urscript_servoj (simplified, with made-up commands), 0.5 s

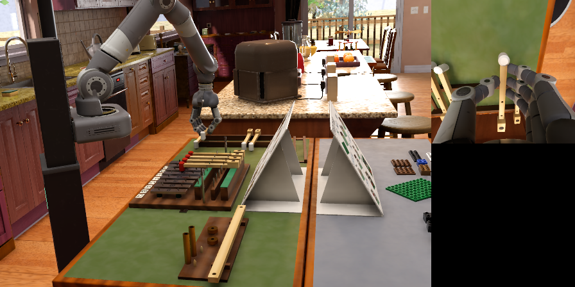R joints 2 37 27 110 -33 47 -118, 533 179 100, -5 3 -100, -79 61 6, 10, tips 0 -18 176, 30 15 178, 0 16 178, -30 16 178. Torso joints 788. Base. Camera -164 -1785 627, 34 90 -27, 93 -37 -6
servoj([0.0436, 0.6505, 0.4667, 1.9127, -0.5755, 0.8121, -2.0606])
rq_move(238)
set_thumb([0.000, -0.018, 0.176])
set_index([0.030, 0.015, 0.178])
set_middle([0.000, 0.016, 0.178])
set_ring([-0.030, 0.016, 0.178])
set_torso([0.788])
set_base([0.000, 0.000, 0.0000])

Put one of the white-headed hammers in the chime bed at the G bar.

servoj([0.2155, 0.4271, 0.4502, 2.1180, -0.4344, 0.7741, -1.9524])
rq_move(255)
set_thumb([0.000, -0.011, 0.174])
set_index([0.030, 0.012, 0.177])
set_middle([0.000, 0.013, 0.177])
set_ring([-0.030, 0.013, 0.177])
set_base([0.000, 0.000, 0.0001])
